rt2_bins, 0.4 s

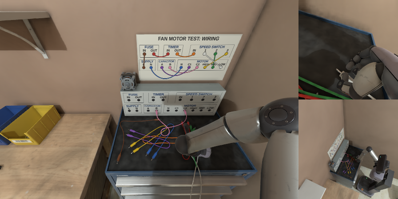R 461 -218 982, 49 -10 -87, -21 -98 0, 3, tips 15 28 89, 15 51 91, 5 36 62, -8 34 55. Base. Head 6 38. Camera 137 7 1531, 78 8 -61, 10 -100 0

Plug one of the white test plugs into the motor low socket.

0 110 138 135 128 128 98 229 128 127 129 128 130 129 128 128 128 128 128 128 128 128 128 128 128
